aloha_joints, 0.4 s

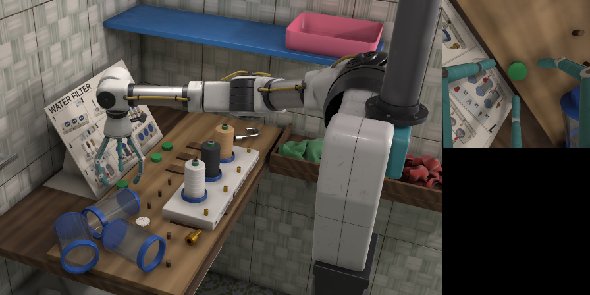R joints 59 35 -58 59 62 -87 -102, 683 -386 835, 0 0 -100, -50 87 0, 78, tips 0 -45 199, 40 23 200, -40 23 200. Torso joints 430. Base. Camera -22 755 1702, 29 -82 -50, -93 -36 5
[1.030, 0.607, -1.005, 1.030, 1.076, -1.527, -1.786, 0.45, 0.000, -0.045, 0.199, 0.040, 0.023, 0.200, -0.040, 0.023, 0.200, 0.430, 0.000, 0.000, 0.000]

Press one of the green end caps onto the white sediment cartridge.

[1.027, 0.612, -1.004, 1.040, 1.076, -1.528, -1.781, 0.45, 0.000, -0.046, 0.200, 0.040, 0.023, 0.199, -0.040, 0.023, 0.200, 0.430, 0.000, 0.000, 0.000]
